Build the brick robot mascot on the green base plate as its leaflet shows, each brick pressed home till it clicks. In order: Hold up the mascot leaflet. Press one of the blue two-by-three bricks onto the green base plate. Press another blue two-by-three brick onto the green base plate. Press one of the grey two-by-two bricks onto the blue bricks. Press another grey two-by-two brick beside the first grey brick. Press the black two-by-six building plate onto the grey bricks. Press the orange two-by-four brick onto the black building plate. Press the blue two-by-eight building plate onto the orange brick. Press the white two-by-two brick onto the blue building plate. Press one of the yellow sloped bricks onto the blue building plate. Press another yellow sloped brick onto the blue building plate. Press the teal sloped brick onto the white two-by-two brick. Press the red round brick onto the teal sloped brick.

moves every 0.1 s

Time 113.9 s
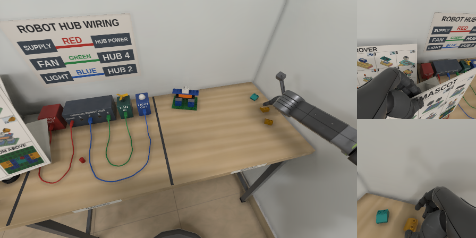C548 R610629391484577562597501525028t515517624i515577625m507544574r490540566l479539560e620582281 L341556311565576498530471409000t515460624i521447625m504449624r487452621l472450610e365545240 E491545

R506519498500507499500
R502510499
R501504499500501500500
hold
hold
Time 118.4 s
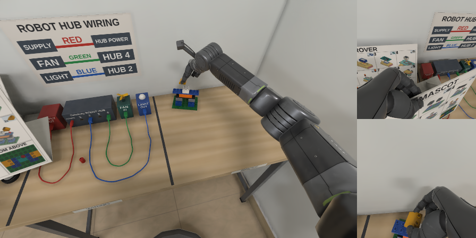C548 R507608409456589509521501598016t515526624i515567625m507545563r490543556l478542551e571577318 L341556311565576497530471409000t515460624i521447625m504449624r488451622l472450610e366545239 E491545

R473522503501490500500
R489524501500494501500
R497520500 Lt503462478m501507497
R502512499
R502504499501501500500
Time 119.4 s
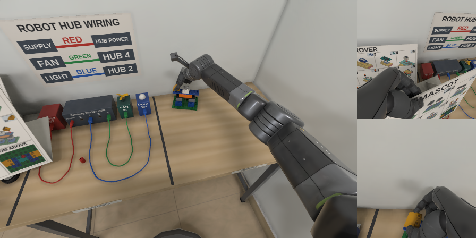C548 R500618410455589505511500599016t515526624i515567625m507545563r490543556l478542551e564580317 L341556311565576497530471409000t515460624i521447625m504449625r488451622l472450610e366545239 E491545

R500503498500498501500
R501503498
hold
hold
hold
hold
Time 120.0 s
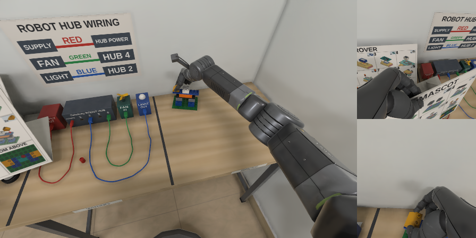C548 R499619410454589505510500600015t515526624i515567625m507545563r490543556l478542551e564581317 L341556311565576498530471409000t515460624i521447625m504449625r488451622l472450610e366545239 E491545

R501501498
hold
R500501498
R500502498
R501502498
hold
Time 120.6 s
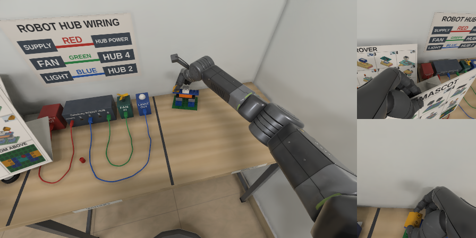C548 R499619410454589505510500600015t516526624i515567625m507545563r490543556l478542551e564581317 L341556311565576497530471409000t515460624i521447625m504449625r488451622l472450610e366545239 E491545

hold
R501502498t502527491i505473489r499499501l500500501
R502503498t504540481i507460479
R502505498t504542480i507459477
R502507498t504542480i503459477l501500500
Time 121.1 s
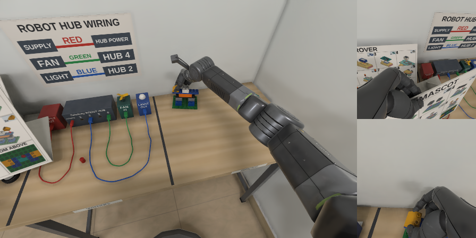C548 R499619410454589505510499600014t515527624i517567625m507545563r489542557l478542552e564581317 L341556311565576498530471409000t515460624i521447625m504449625r488451622l472450610e366545239 E491545

R503510498i506458477r500501499
R504512498t506541480
R504514498
R505514498
R505514498
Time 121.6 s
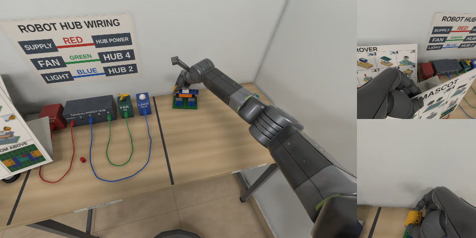C548 R499620410453588506509498600013t516529623i516568625m507545563r490543556l478542551e565582318 L342556311565576498530471409000t515460624i521447625m504449625r488451622l472450610e366545240 E491545

Lt504462478m500508496r501507496
hold
hold
R503509499
R502504499t503531487i505465485 Lr501505497
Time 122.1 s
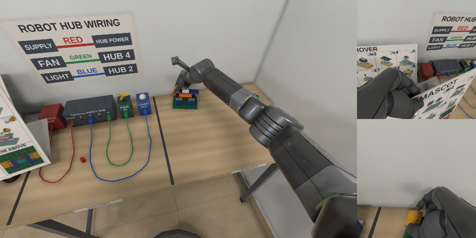C548 R499620410453588506509499600013t516529623i516569625m507545563r490543556l478542551e565583317 L342556311565576498530471409000t516460624i521447625m503449624r488452621l472450610e366545240 E491545

R502501500t501511497i501487497e499495502
R501500499t501500500i500501500
R502500499t501499500i500502500
Rt501499500i500502500
R501499499t500499500i500502500
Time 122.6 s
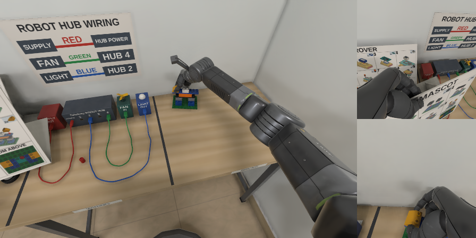C548 R499620409454589505510500600017t516526624i516571625m507545563r490543556l478542551e565581317 L341556311565576497530471409000t516460624i521447625m503449624r488452621l472450610e366545239 E491545

R501497499t500496500i500504500m500500501r500500501
R502487498500498499500t499489500i500508500m500499505r500500503l500498504
R506477497500496497500t499491501i499506500m499500506r500498505l500499503
R520474493500492494500i499502500m499500506r501496505l501497504
R536478488500488491500m499500506r500498505l501499504
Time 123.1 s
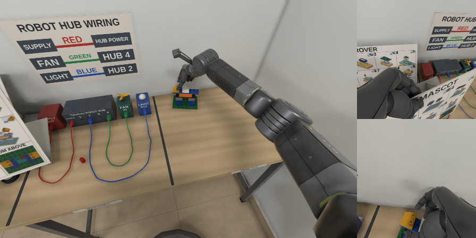C548 R502614408458591502504500600030t515517624i515578625m506545569r490541561l478540555e568578318 L341556311565576498530471409000t516460624i521447625m503449624r488452621l472450610e366545239 E491545

R549486484500485489500m500499505r500499505l501499504
R552492482501484488500t500501500i500499500
R553497481501483488500l500500502
R553499481502483488500m500500501r500500501e539494487
R553499481502484489500
